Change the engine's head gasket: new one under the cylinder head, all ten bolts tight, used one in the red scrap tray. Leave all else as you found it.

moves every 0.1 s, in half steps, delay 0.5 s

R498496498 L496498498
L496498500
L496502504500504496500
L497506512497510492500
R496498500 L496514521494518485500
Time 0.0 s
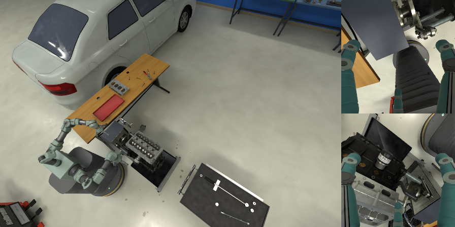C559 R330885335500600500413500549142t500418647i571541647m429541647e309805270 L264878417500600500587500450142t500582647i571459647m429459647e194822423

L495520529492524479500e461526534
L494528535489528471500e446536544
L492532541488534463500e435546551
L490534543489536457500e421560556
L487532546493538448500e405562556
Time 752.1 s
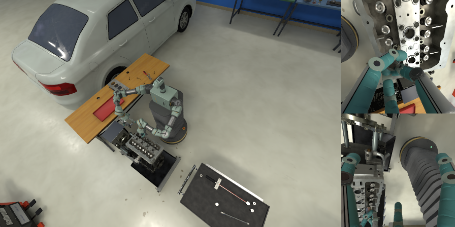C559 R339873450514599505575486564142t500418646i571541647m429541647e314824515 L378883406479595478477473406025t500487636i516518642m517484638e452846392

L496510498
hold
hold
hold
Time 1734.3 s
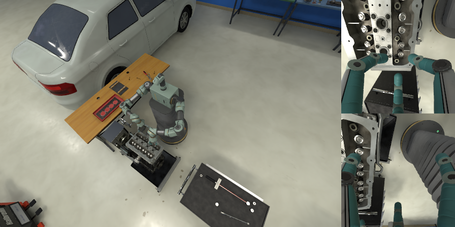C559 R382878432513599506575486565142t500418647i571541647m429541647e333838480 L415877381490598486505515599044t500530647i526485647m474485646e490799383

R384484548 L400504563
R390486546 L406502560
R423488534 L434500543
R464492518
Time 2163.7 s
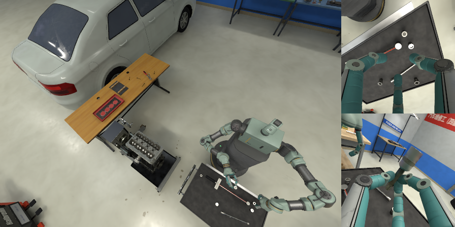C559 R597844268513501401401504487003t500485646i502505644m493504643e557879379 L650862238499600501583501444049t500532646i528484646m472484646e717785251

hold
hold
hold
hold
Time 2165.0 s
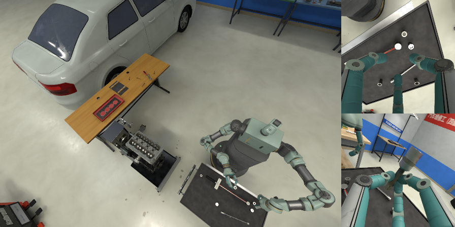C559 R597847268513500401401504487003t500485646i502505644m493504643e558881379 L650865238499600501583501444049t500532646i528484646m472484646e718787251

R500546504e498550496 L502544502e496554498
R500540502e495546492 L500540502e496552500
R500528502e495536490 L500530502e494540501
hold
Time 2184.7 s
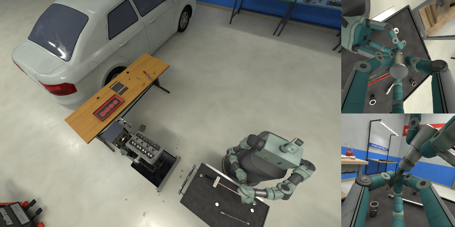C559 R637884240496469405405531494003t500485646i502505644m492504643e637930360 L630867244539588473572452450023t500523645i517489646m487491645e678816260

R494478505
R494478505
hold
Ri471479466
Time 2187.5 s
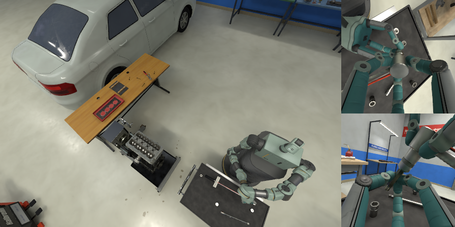C559 R638885239495468405405531494004t500485646i501505644m492504643e639930360 L631869243539588473572452450023t500523646i517490646m487492645e679816259

Lt500491497i489508494m509507495
Lt500501500i501500500m499500500
Lt500502500i502499500m499499500
R502496502 Lt500503500i502499500m498499500
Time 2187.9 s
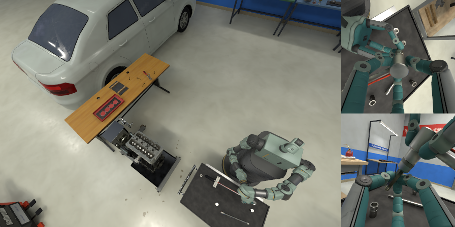C559 R638884239496469405405531494004t500485646i500505644m491504643e637930360 L631868243539588473572452450024t500524646i517489646m487491645e678816260

Lt500504499i502499499m497499499
Lt500506500i506497500m489495500
Lt500503500m489495500
Lt500500501m492496501
Lt500499501
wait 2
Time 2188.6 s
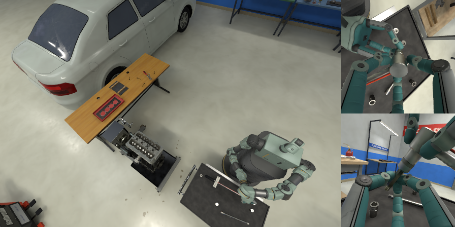C559 R638885239496469405405531494004t500485646i500505644m491504643e637930360 L631868243539588473572452450033t500528646i521487646m483489645e678816260

R502496502
L506502501
L508506501
L512510501498500500500
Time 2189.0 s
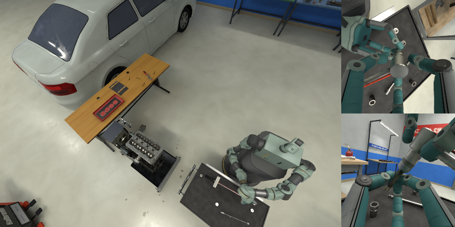C559 R638884239496469405405531494004t500485646i500505644m491504643e637930360 L631868243539588473572452450044t500530647i526484646m474485646e678816260

L512510499
L512510499498500502500
L510510499
L508506501
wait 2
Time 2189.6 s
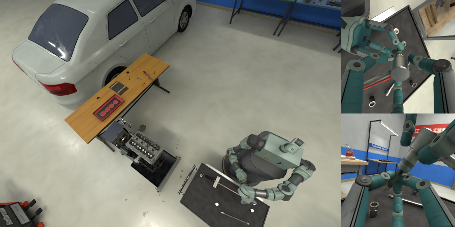C559 R638884240496469405405531494004t500485646i500505644m491504643e637930360 L632870243539588472572452450044t500530647i526484646m474485646e679816258

hold
L504500500502500498500
L504502498504498496500
hold
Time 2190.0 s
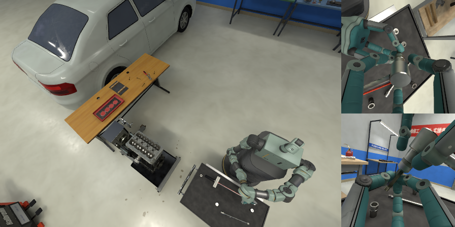C559 R638884240496469405405531494004t500485646i500505644m491504643e637930360 L633871243539588472572452450044t500530647i526484646m474485646e680817256

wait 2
Lt500496500i497502500m503502500
Lt500495500i496503500
Lt500495500m504502500
Lt500495500i496503500m504502500
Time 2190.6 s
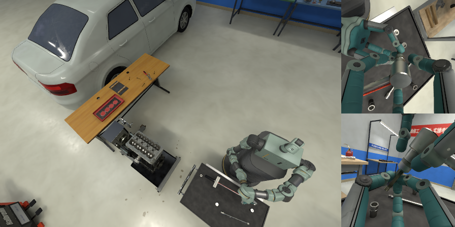C559 R638884240496469405405531494004t500485646i500505644m491504643e637930360 L633872243540588474572452450044t500530647i526484646m474485646e679818257

Lt500495500i496502500m504502500
Lt500495500i496502500m504503500
Lt500499500i496502500m504503500
Li496502500m504503500
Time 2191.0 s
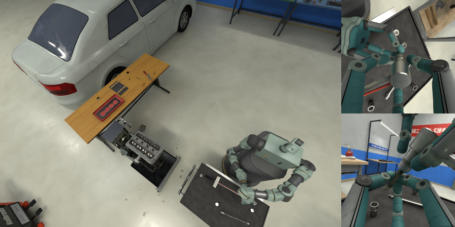C559 R638884240496469405405531494004t500485646i500505644m491504643e637930360 L633872243541588474572452450038t500526647i523486646m476486646e679818257

Li496503500m504502500
Li496503500m504502500
Li496503500m504502500
Li496502500m504502500
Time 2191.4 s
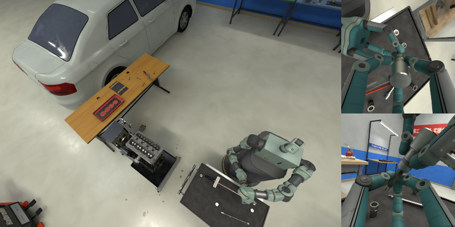C559 R638884240496469405405531494004t500485646i500505644m491504643e637930360 L633872242541587474572452450027t500521647i518489646m481489646e679818257

Lt500498500i499500500m501500500
Lt500485494i484509491m515509491
Lt500473485i471517476m529517477
Lt500466477i463522463m537522464
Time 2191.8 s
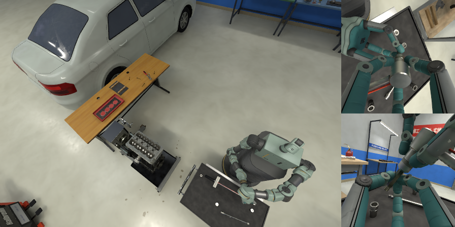C559 R638884240496469405405531494004t500485646i500505644m491504643e637930360 L633872243541588474572452450022t500522647i515492647m485491647e679818257

Lt500468479i464522465m536522466
Li465522466m535522467
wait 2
Rt500517491i483487485m519490488
Rt500501500i499500500m501500500
Rt500499500i501501500m499500500
Rt500498500i502501500m498501500
Rt500497499i502501499m498501499
Rt500492499i511504500m493504500
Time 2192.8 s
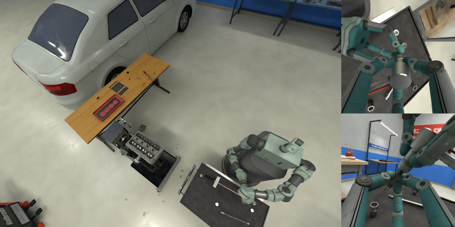C559 R638884240496469405405531494004t500485646i500505644m491504643e637930360 L633872242541588474572452450015t500519646i511492645m489492645e680818257

Rt500485500i524510501m487508502 Li466523467m534523467
Rt500490501i524509502
Rt500496500i515506501m491506502
Rt500501500i509502501
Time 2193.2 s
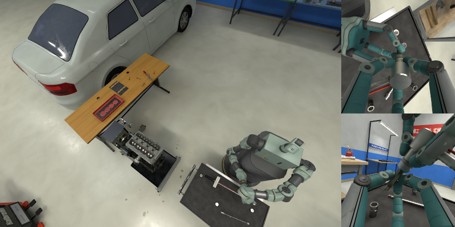C559 R637884240496469405405531494010t500481646i503507645m488506644e637930360 L633872242541588474572452450015t500519646i511492645m489492645e680818257

Rt500501500i501500500
Ri499499500
R503500508
R504502518
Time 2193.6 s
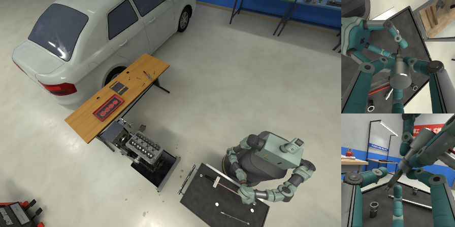C559 R638884240496469405405531494043t500469646i526516646m476513646e637930360 L633872242541588474572452450015t500519646i511492645m489492645e680818257

R503506530
R504508534
R503514548
R505520568
R493512583506500499500 Li466524466
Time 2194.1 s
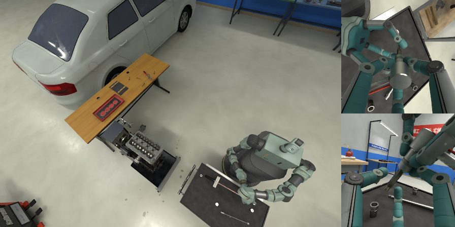C559 R638884240496469405405531494044t500470646i527516646m474515646e637930361 L633872242541588474572452450015t500519646i511492645m489492645e680818257

R468492582516498500500
R443468572524498499500
R430458566530498501500e365428558
R428458564532498499500e375420555
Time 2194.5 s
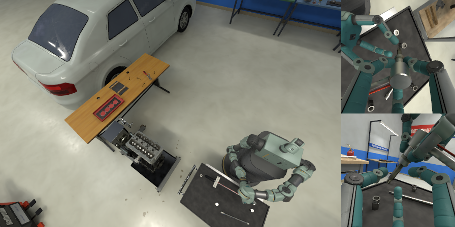C559 R638887246496469405405531494044t500470646i526515646m474515646e639930366 L633872242541588474572452450015t500519646i511492645m489492645e680818257

R430458562532498501500e383410554
R427462556532496501500e387400552
R420466547532496501500e391386550
R411472537532496499500e392368547
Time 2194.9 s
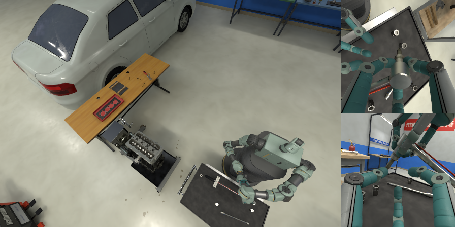C559 R632886260496478403405532496044t500470646i526515646m474515646e630926381 L633872243541588474572452450015t500519646i511493645m489492645e680818257

R407476530532498499500e396346547
R406478528532498499500
R406480526532498501500 Li467524467m533524468
R422482524526498499500
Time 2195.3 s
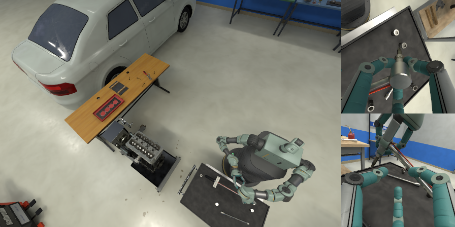C559 R619880270498498400405532501044t500470646i526515646m474515646e610911391 L633872242541588474572452450015t500519646i511493645m489492645e680818257

R451486515
hold
hold
hold
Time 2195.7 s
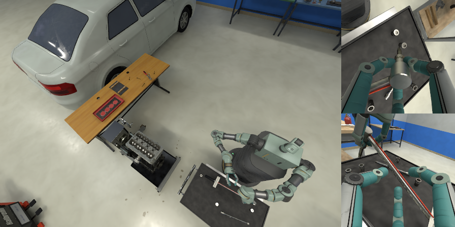C559 R603877276500517401406533505044t500470646i526515646m474515646e592886400 L633872242541588474572452450015t500519646i511493645m489492645e680818257

R504498502501488544500t500495500i504502500m496503500
R504498502499476589500
R504496502499468625500
R504496502498466631500t500499500
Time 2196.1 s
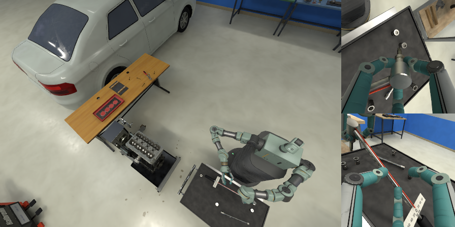C559 R594875278501526403406532508044t500470646i526515646m474515646e585866405 L633872243541588474572452450015t500519646i511493645m488493645e680818257

R504496502498466631500
R504498502500464631500
R504498502500464631500
R504498502500464631500
R504498502498464631500
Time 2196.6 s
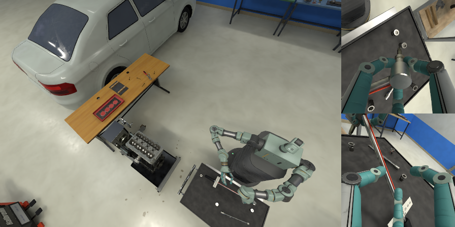C559 R594876278501526403400493497052t500465646i530517646m471517646e584863405 L633872243541588474572452450015t500519646i511493645m488493645e680818257

R502498504498466631500
R502496504498466631500
R504496502500466631500
R504496502500466631500
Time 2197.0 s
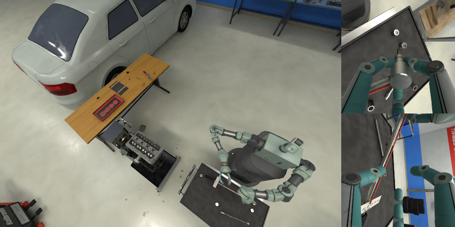C559 R594875278501526403437425479053t500465646i530517646m470518646e583858404 L633872243541588474572452450015t500519646i511493645m488493645e680818257

R504498502500466631500
R502498502500464631500
R504498502500464631500
R504496502500464631500
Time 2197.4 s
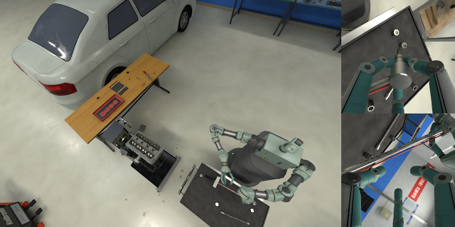C559 R594876278501525403513404475053t500465646i530517646m470518646e582855404 L633872243541588474572452450015t500519646i511493645m488493645e680818257

R504498502498466631500
R504496502498464631500
R504498500498464631500
R502496500500464631500
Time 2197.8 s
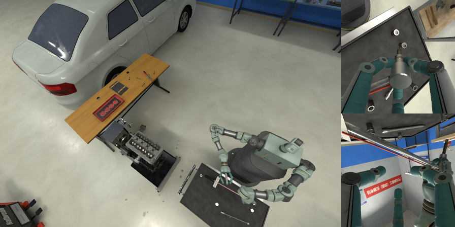C559 R594875278500526403581443485053t500465646i530517646m470518646e582852404 L633872242541588474572452450015t500519646i511493645m488493645e680818257

R500498502501468625500
R492500505509476588500
R483502508519488546500
R473502511528498513500 Lt500468479i468524468
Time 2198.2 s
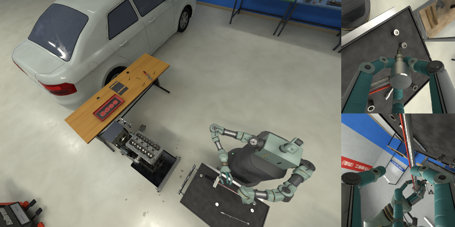C559 R594875278501526403596527508053t500465646i530517646m470518646e582850404 L633872243541588474572452450015t500519646i511493645m488493645e680818257

R469504513534502502500e495472490 Le495506507
R467506515540502502500
R465508516544500501500
R465508516546500501500
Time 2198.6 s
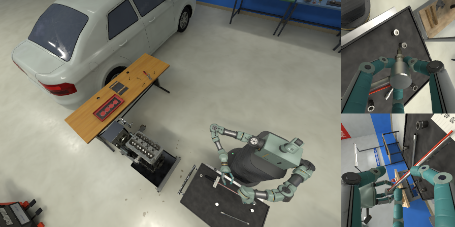C559 R593876278500529404557578524053t500465646i530517646m470518646e581848404 L633872242541588474572452450015t500519646i511493645m488493645e680818257

R463508516548500499500
R463508516546502499500
R461510516546502501500
R461512516546502501500
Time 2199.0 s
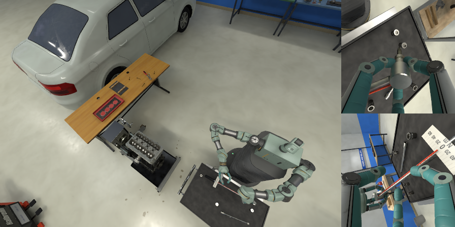C559 R587877280499545411555575537053t500465646i530517646m470518646e581844403 L633872243541588474572452450015t500519646i511493645m488493645e680818257

R461514514546502501500
R461520514546502501500
R461524514548502501500
R459526514549502503500 Li468525468m532524469
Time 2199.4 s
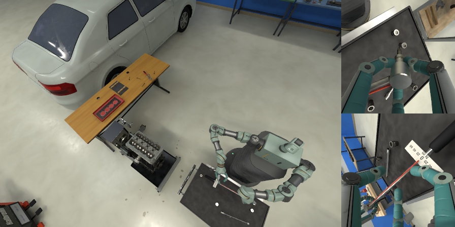C559 R580880284499570429555560558053t500465646i530517646m470518646e578840396 L633872242541588474572452450015t500519646i511493645m488493645e680818256

R459528514549502503500
R459530514547502503500e492478422
R459530516546502501500e495476418
R461528516544502501500
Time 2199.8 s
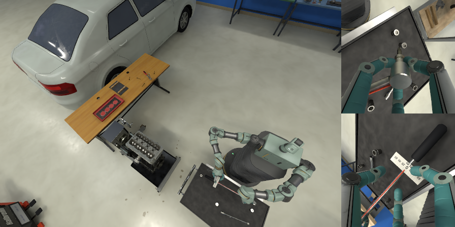C559 R573884287498585447556545570053t500465646i530517646m470518646e576838388 L633872242541588474572452450015t500519646i511493645m488493645e680818256

R475518511532502503500
R488506505
hold
hold
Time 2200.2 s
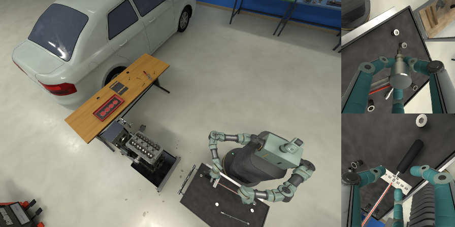C559 R565890290497597477556521580053t500465646i530517646m470518646e574833373 L633872243541588474572452450015t500519646i511493645m488493645e680817256

hold
R509524507498500500500
R513552511
R516576516498502502500
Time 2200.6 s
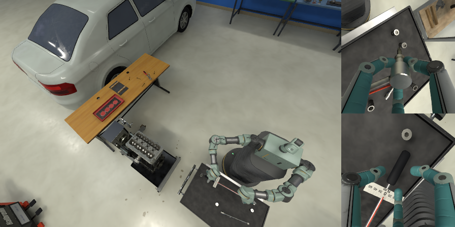C559 R560894292496600495557507582053t500465646i530517646m470518646e574831366 L632872242541588474572452450015t500520646i511493645m488493645e680818256

R516576514
R511560511
R509542505498500500500
R504528500
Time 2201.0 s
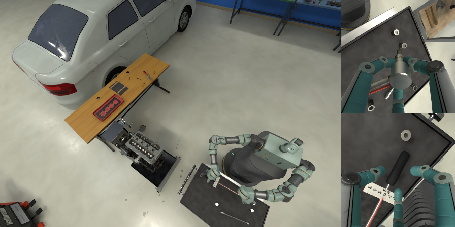C559 R560894293496600494557507582053t500465646i530517646m470518646e574832366 L633872243541588474572452450015t500519646i511493645m488493645e680818256

R502526498
R502526498
R502524500
R502524500
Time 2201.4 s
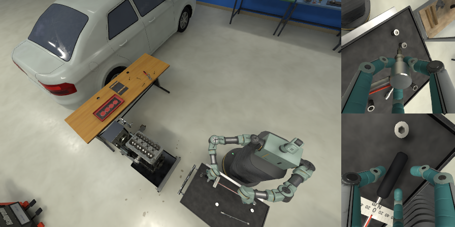C559 R562908295495600494557508582053t500465646i530517646m470518646e573838368 L633872243541588474572452450015t500520646i511493645m488493645e680818256

R502522500
R502516500
hold
Rm500500501
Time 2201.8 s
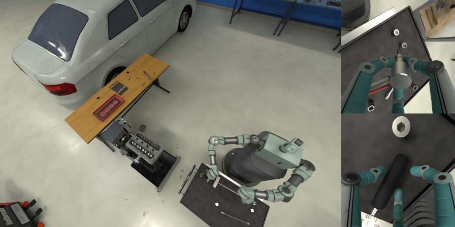C559 R562914295495600493557508582053t500465646i530517646m470518646e573841368 L633872243541588474572452450015t500520646i511493645m488493645e680818256

Ri500500501
Rm499499501
Rt500504500i497499500m502498500
Rt500512500i490494500m510494500
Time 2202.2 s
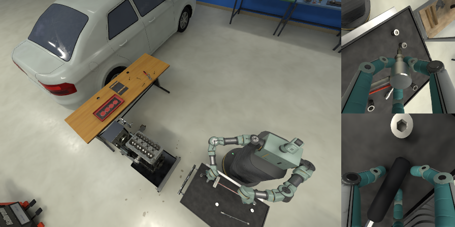C559 R562918294495600493557509582053t500465646i530517646m470518646e573843367 L633872243541588474572452450015t500520646i511493645m488493645e680818256

Rt500512500
Rt500512500i490494500m510494500
Rt500499500i490494500m510494500
Ri490494500m510494500
Ri490494500m509494500
Rt500517494i486492492m512493492
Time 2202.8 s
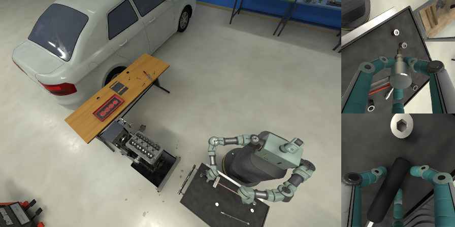C559 R562918294495600493557508582041t500473647i525515646m475515647e573843367 L633872243541588474572452450015t500519646i511493645m488493645e680818257

Rt500530486i475485479m524486479
Rt500533482i473483474m526485475
Rt500528483i476481476m522487479
R502490500i479481478 Lt500467478i469525469m531524470
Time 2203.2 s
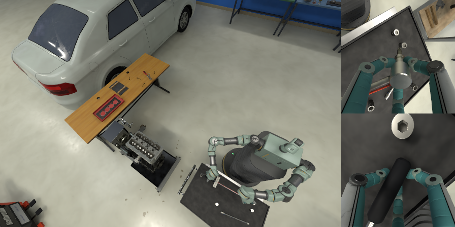C559 R562918294495600493557508582026t500474647i517510647m485509647e573843367 L633872243541588474572452450015t500519646i511493645m488493645e680818257

Rt500523486i478479478m521490482
R502490496t500523485
R502492496t500519489i483481484m517492487
Rt500517491i486483487m514493490
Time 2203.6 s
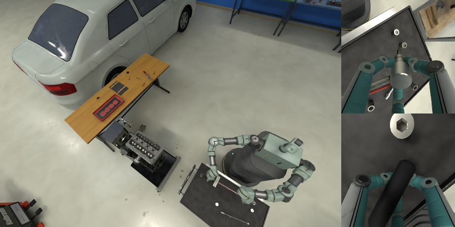C559 R562919294495600493557508582000t500488642i503509640m499499637e573843367 L632872242541588474572452450015t500520646i512493645m488493645e680818257

R500492500
Rt500518490i485482486m515493489
Rm515492488
Rt500519489
